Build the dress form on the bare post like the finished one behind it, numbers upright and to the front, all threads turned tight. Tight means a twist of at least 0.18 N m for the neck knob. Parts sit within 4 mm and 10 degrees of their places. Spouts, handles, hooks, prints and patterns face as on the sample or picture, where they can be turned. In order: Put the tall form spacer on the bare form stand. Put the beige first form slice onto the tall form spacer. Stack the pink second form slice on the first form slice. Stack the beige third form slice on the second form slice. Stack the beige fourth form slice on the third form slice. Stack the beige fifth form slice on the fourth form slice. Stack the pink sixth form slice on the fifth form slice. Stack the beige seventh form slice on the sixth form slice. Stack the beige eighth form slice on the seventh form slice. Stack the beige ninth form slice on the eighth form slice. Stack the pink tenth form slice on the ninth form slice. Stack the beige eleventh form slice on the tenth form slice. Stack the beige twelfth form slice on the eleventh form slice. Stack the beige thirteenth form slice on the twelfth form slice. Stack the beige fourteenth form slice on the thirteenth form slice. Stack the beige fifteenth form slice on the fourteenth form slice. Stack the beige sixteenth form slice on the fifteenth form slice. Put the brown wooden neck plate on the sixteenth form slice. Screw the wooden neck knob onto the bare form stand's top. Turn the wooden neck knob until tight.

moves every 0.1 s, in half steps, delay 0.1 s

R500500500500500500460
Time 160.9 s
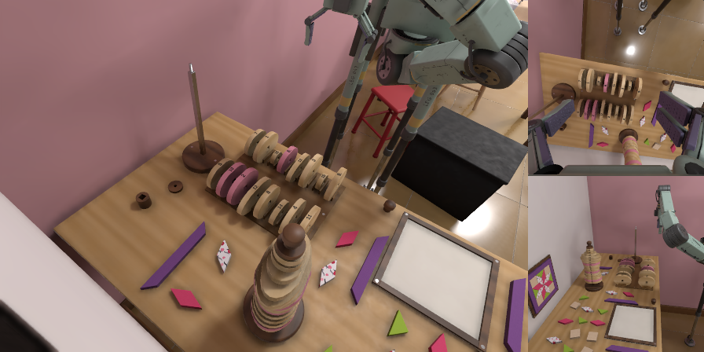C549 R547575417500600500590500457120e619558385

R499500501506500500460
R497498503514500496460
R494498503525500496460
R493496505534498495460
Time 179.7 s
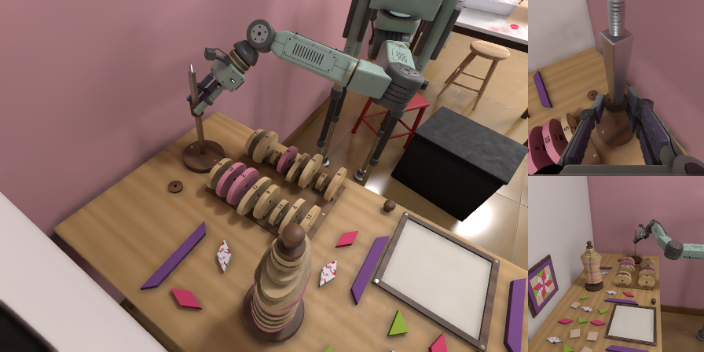C549 R462622420431567473464501593035e590595411

R501612499
R500608500
R500592500
R501574501
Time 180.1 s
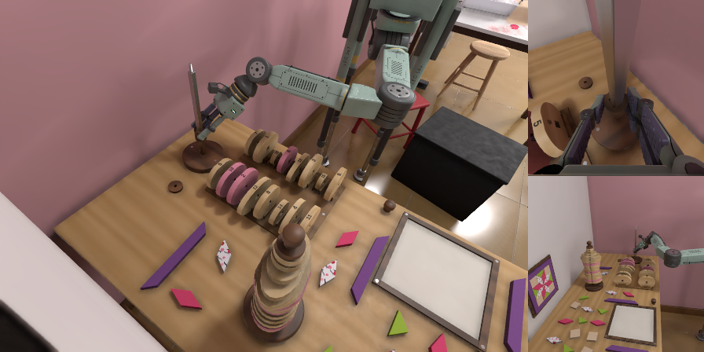C549 R462645420431567473465501594035e591608411

R501554501
R500540500
R500526500
R500514500
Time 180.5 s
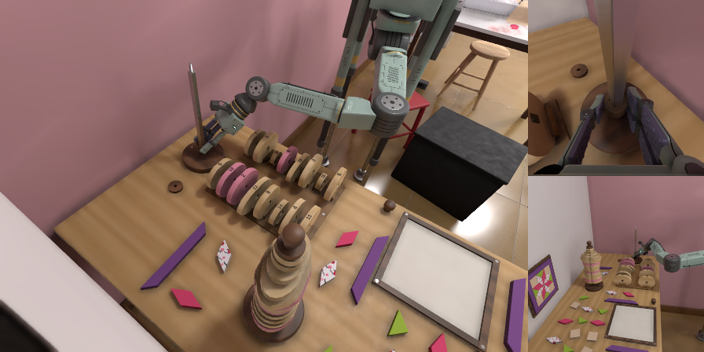C549 R462658420431567473465501594035e591615411

hold
hold
hold
R500500500500500500511
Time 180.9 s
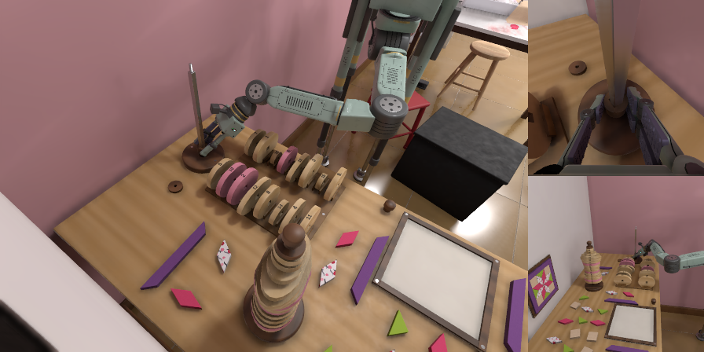C549 R462660420431567473465501594035e591616411

hold
hold
hold
hold
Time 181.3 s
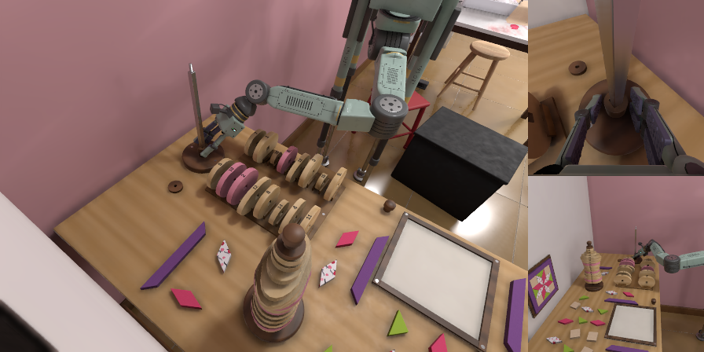C549 R462660420431567473465501593046e591616411

hold
R510490504
R523478507
R537464512
R546456515501500499500
R557452514507494493500
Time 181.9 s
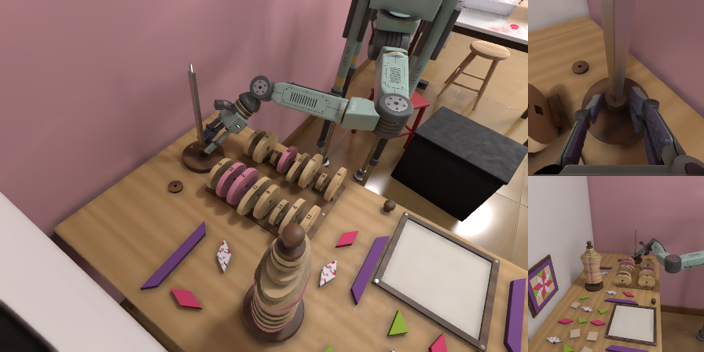C549 R466656421431567473465501593046e595614410

R567456510513486482482
R574460505520478475500
R579462502525474469500
R585464499529468462500e504440501
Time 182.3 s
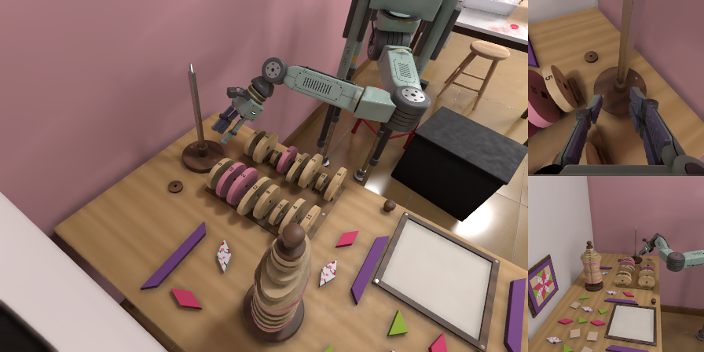C549 R479647423440575474457497590041e601606409

R585468496532466459500e500444503
R582474496531466458500e496452504
R580480495532466459500e493466505
R572486495531468460500e487476505
